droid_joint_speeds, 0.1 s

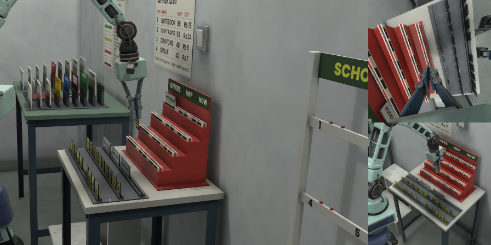R joints -28 29 -14 111 12 33 -102, 507 134 192, 14 3 -99, -95 -29 -14, 3. Torso joints 433. Base. Camera 509 -1495 572, 10 97 -24, 99 -9 5

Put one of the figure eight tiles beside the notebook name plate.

[-0.03, 0.14, -0.03, -0.61, -0.02, 0.26, 0.12, 1.00, -0.001, 0.000, 0.000, 0.00]
